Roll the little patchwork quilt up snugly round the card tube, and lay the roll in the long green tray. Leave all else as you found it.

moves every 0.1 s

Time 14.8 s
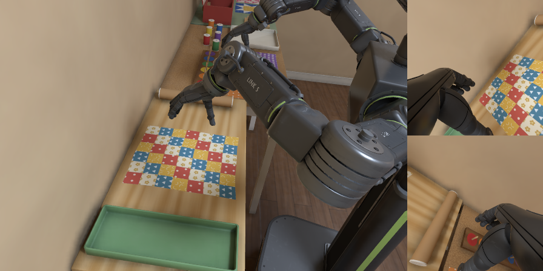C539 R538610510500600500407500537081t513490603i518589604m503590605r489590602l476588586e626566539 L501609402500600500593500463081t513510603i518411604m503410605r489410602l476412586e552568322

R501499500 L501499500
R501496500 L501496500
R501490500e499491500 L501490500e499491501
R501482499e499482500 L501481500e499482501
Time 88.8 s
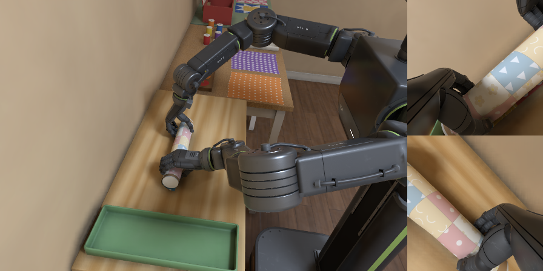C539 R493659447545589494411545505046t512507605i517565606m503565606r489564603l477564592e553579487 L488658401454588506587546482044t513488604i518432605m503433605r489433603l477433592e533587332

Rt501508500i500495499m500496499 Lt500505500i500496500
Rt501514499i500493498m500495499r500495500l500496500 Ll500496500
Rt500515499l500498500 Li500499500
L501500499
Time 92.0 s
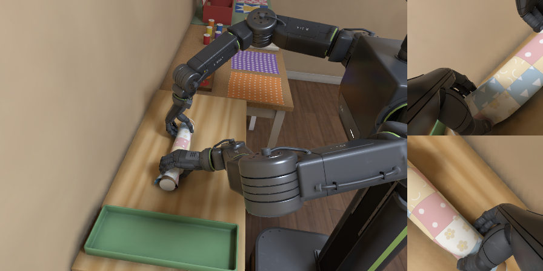C539 R493659447546589494411546505046t513507605i517566606m503565606r489563602l477564592e552579487 L488658401454588506586547481046t512489605i518431606m503431605r490431602l477430592e533588331

R502499500t501510499i500494499m500497499 Lm500497500l500496500
Rt500514499i500493499m500496499 Ll500498500
R501499501501500504500r500497500l500499500 L500499499499500495500t500503500i500498500m500497500r500497500l499496500
R502498500502500511500 L499499499498500486500l500497500
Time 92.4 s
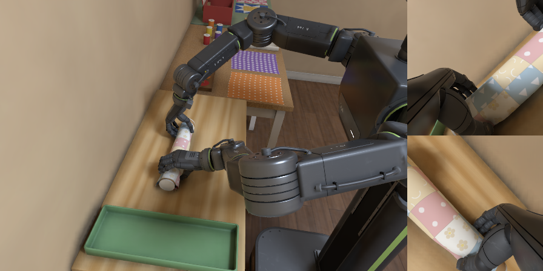C539 R493659447543590495410543505045t513508605i517566605m503565605r489562602l477562592e553579487 L488659401456590506588544481053t513493605i517428606m503428605r490428602l477425592e533588331

R504498500503501520500t500514498i500492499m500496499l500499500 L497499499496500475500
R507498500504500529500r500496500e512489522 L496499499495500463500e498467508
R508498500504500535500m500496499e514498525 L495498499494499456500
R509499499504499538500t501516499l500499500e514511525 L493497501494499452500
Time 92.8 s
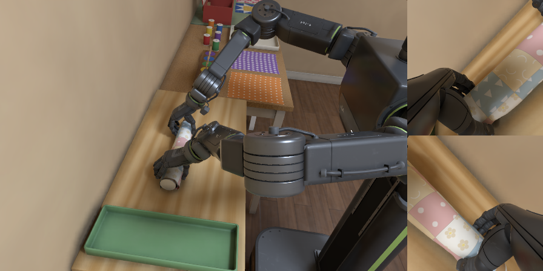C539 R493658447510599501401510507045t513506604i517564605m503563605r489561603l477561592e556575493 L487660400499600498598501480055t513494605i517427606m504427605r490426602l477426592e532579333

R508500497503499537500r500497499 L492496503495499454500t500495500i500504500m500505500r500505500l500504500e495494528
R506500497503499533500 L493497505497500460500t500489500i500509500m500511500r500511500l499509500e495512528
R505499497502500525500 L498499503498501470500t500488500i500511500m500512500r500512500l499509499
R503501498501500515500 L501500502499501483500t500497500i500501500m500501500r500505500l499504499
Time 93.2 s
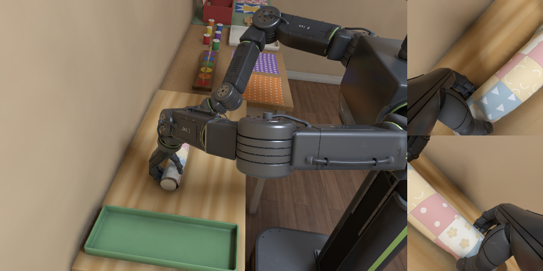C539 R494658447475597504403474506045t513507604i517565605m503564605r489562602l477560592e560581500 L486659401542591494589458481045t512491605i517434606m503434605r490436602l477436592e531579342

Rr500498499 Lt501491499i500502500m500500499l500500499
R501500499 L502500500500500498500t501485498i500504499m500501499r500502499
hold
Rr501498500 Lt501486498i500506499m500503500r500502500l500501500
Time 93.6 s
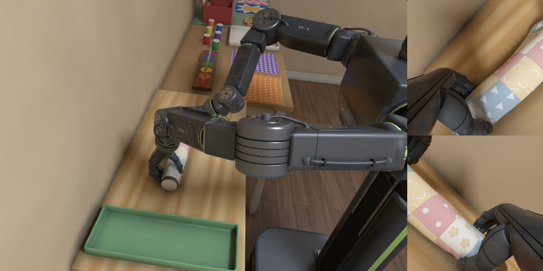C539 R494658447471596504404471505044t513508605i517565605m503564605r489562602l477560592e560583500 L486659401545589494587455481045t512490605i517433605m503433605r489435602l477435592e531580344

Lt501485498r500501500
hold
Ll500501500
hold
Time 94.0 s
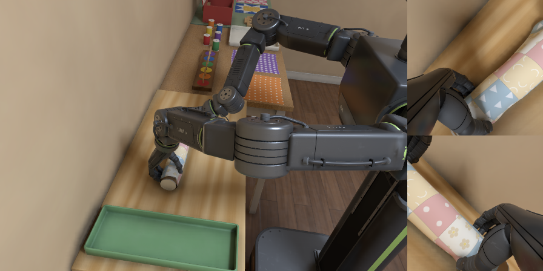C539 R494658447471596504404471506045t513507605i517565605m503564605r490562602l477560592e560583500 L486659401545589494587455481045t513490604i517433605m503433605r489434602l477436592e531580344

Lm500504499
hold
hold
hold
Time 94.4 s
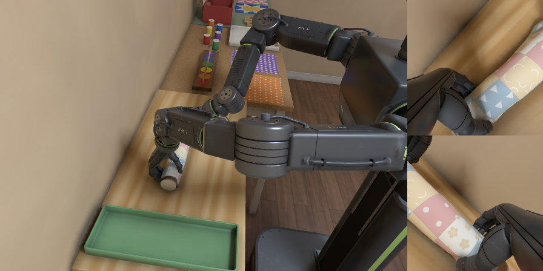C539 R494658447471596504404471506045t513507605i517565605m503564605r490562602l477560592e560583500 L486659401545589494587455481045t513490604i517432605m503433605r489434602l477436592e531580344

hold
hold
hold
hold
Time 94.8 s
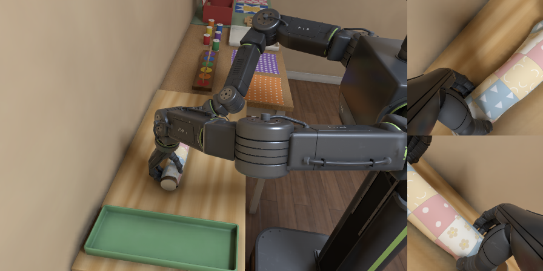C539 R494658447471596504404471506044t513508605i518565605m503564605r490562602l477560592e560583500 L486659401545589494587455481045t513490604i517432605m503433605r489434602l477436592e531580344

hold
hold
hold
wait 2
Rm500496499
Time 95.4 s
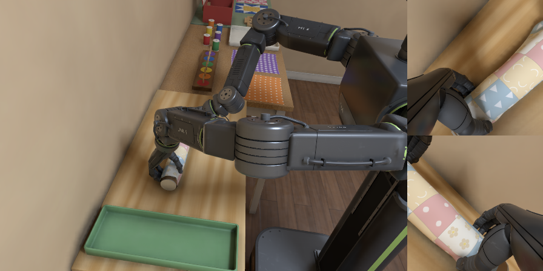C539 R494658447471596504404471506044t514508605i518565605m503564605r490562602l477560592e560583500 L486659401545589494587455481044t513490604i517432605m503433605r489434602l477436592e531580344

hold
hold
hold
hold
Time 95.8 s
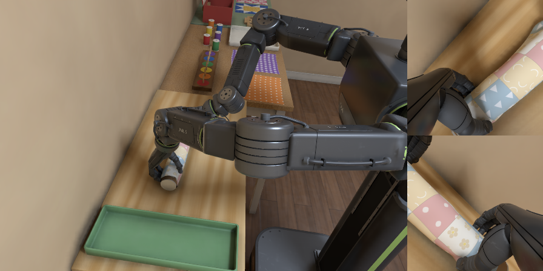C539 R494658447471596504404471506045t514507605i518565605m503564605r490563603l477560592e560583500 L486659401545589494587455481045t513490604i517432605m503433605r489434602l477436592e531580344

hold
hold
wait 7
Rt500512499i500495500m501498500r500500499l499502500
Rt499506499i500501500m500503500r500505500l500506500
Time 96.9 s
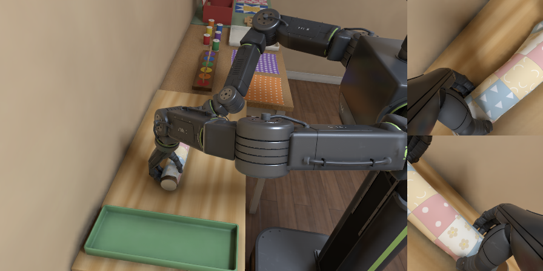C539 R494658447471596504404471506045t514507605i518565605m503564605r490562602l477560592e560583500 L486659401545589494587455481044t513490604i517432605m503433605r489434602l477436592e531580344

Rt499501500i500505500m500506500r500509500l500510500
Rt499499500i500505500m500506500l500511500
Ri500505500m500505500
Ri500502500m500502500
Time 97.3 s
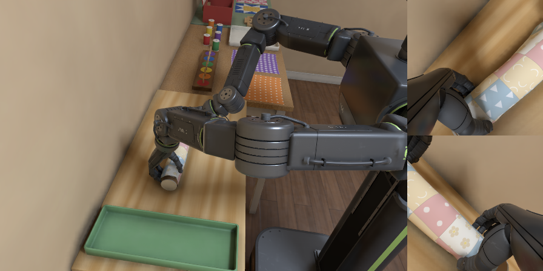C539 R494658447471596504404471506051t513508605i518571605m503571605r490571602l477573592e560583500 L486659401545589494587455481044t513490604i517432605m503433605r489434602l477436592e531580344

hold
Rt500498500i500501500m500502500r500502500l500502500 L502500499500500501500
R501500500499500496500 L502499499501500508500
R501500500499500492500 L503499499502500516500
R500499500499500488500i500501500 L505499498503500525500
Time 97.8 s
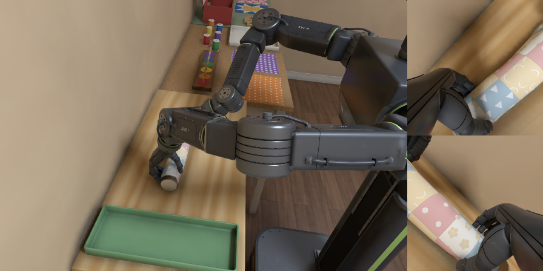C539 R494659447474596504404473506054t513506605i518572605m503573605r490573602l477575592e560582500 L486659401540591494589459481044t513490604i517433605m503433605r489434602l477436592e531578342

R499498500498500486500t500501500i500499500m500499500r500499500l500499500 L507498498504500531500e504492478
R498499500498500486500t500505500i500497500r500498500l500496500 L507499499505501531500
R497498500498500487500t500508500i500496500m500498500r500499500l500500499 L506499500505501528500m500503500
R498498499499500491500t500505500i500498500m500499500r500501500l499504499 L504499501504500519500t500490499i500504500m500501500r500499500l500498501
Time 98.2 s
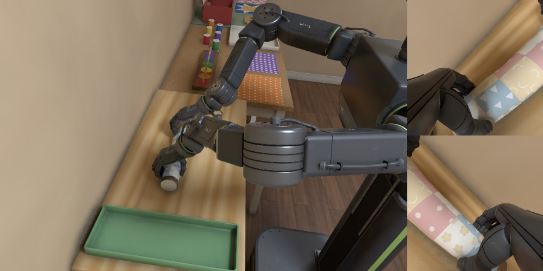C539 R494659447491600501401491506049t513509605i518570605m503572605r490572602l478569593e559578498 L487658401503600499598497480044t513490604i517433605m503433605r489434602l477436592e532576334

Rt500498500i500502500m500501500r500502500l499505499 L503500501t500499500i500498500m500496500r500495500l500492501
Rt500494500i500504500m500503500r500503500l499506498 Lt500506500i500494500m500493500r500491500l500490500
Rt500494500i500504500 Lt500507500i500493500m500493500l500491498
Ri500503500 Lt500507500
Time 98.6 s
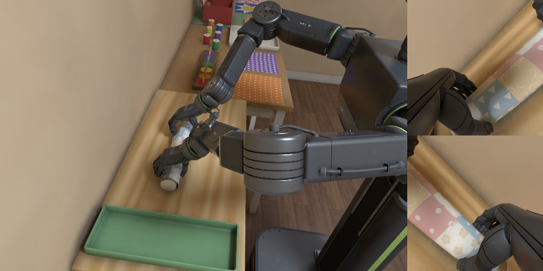C539 R493658447495600501400495506055t512506605i518573605m503574605r490574602l477574592e559577497 L487659401495600501598505480054t513493604i517427605m503427605r489427602l477426592e532578333

Rt500498500 Lt500503500i500498500
hold
hold
hold
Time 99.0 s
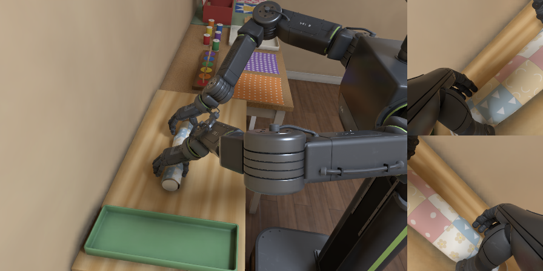C539 R494658447495600501400495506058t512504605i518575605m503574605r490575602l478574592e559577497 L487659401495600501598505480059t513496604i517425605m503425605r489425602l478426592e532578333

R501489500500500498500t500496500i500504500m500504500r500504500l499506498 L501486499500500498500t500504500i500496500m500496500r500496500l499494498
R501478500499500496500 L502474499499500496500
R503470501499500496500 L502472500499500496500
R506470503500500497500 L503480503499501497500t500502500i500498500m500498500r500497500l500497499e501485503
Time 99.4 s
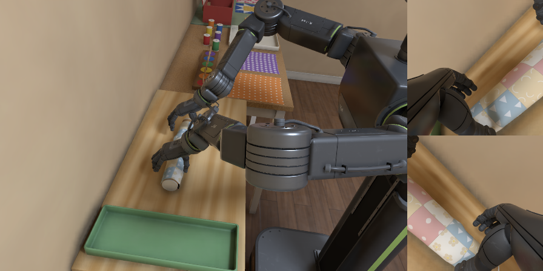C539 R494653447499600500400499506065t512501605i518578605m503578605r490578602l477579590e559572498 L487652401498600500598502480066t513500604i518421605m503422605r489422602l477421590e533573332

R511472510500501498500 L503490510500500498500t500502500i500498500m500498500r500497500l500497499e498493511
R517474520500502499500 L503496518500500499500e496498518
R525477531500502499500 L504499528e495502524
R531479539500503500500e536496538 L505499535e495504532
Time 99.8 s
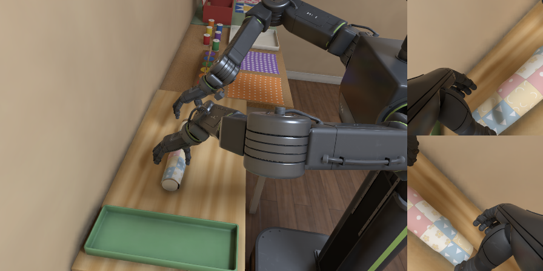C539 R499643453500600500400500508065t512500605i518578605m503578605r490579602l477580590e566566504 L488650406500600500598500480069t513502604i518420605m503420605r489419602l477419589e532571337

R534481543500503500500e543501541 L506499539e495505534
R536484545500503500500e547504540 L506498540e496506537
R536486546500503499500e551511538 L506499540e497510535
R534489543500504499500e550513533 L505499538e498516530
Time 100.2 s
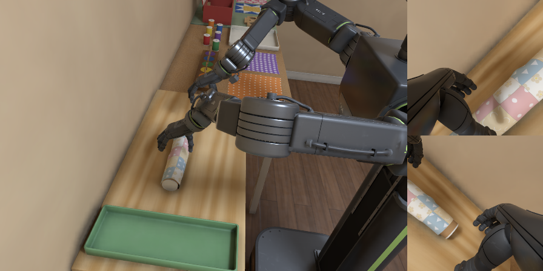C539 R511637468499600500401499512065t512500605i518578605m503578605r490579602l477580590e582567519 L490650420500600499598500480070t513502604i518420605m503420605r489419602l477419589e531573349

R524493530 L504500526e499515519
R513496515 L502499513e500509509
Le500504502
R501499499 L500499499
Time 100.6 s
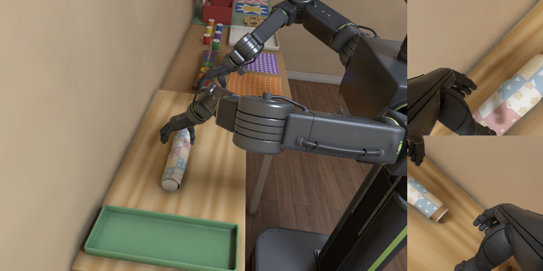C539 R517636476500600499401500514065t512500605i518578605m503578605r490579602l477580590e592570524 L491650427500600500598500480070t513502604i518420605m503420605r489419602l477419589e531577354

hold
hold
hold
hold
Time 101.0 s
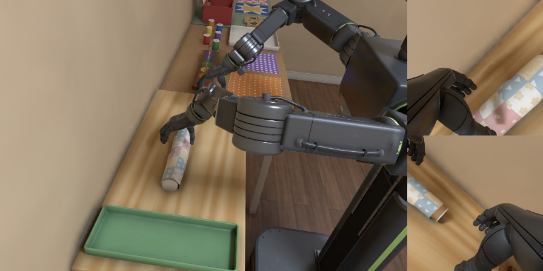C539 R517636476500600500401500514065t512500605i518578605m503578605r490579602l477580590e592570524 L491650427500600500598500480070t513502604i518420605m503420605r489419602l477419589e531577354

L504508497t500501500i500499500m500499500r500499500l500499500
L506516497500499500500t500499500i500501500m500501500r500501500l500501500
L506523497m500501500
L504524498t500497500i500502500m500503500r500503500
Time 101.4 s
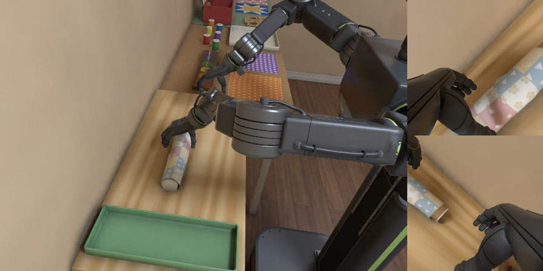C539 R517636476500600500401500514065t512500605i518578605m503578605r490579602l477580590e592570524 L492654427500600500598500481069t513501604i518420605m503420605r489419602l477420589e530580354

L502522499t500496500m500501500l500501501
L501518499t500491500i500504500m500503500
L501511499t499500500i500501500m500501500
Lt500502500
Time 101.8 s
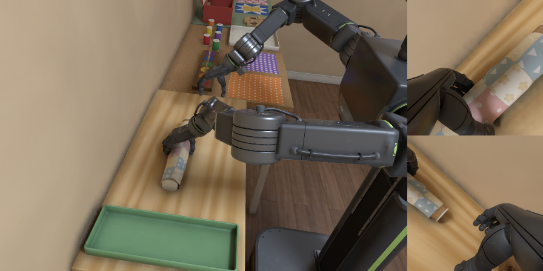C539 R517636476500600500401500514065t512500605i518578605m503578605r490579602l477580590e592570524 L492661427500600500598500481060t513495604i518423605m503423605r489421602l477420590e530584355

hold
Lt500497500i500502500m500503500r500503500l500502501
Lt500490500i500508500m500509500r500508500l500507502
Lt500488500i500511500m500512500r500512500l500511502
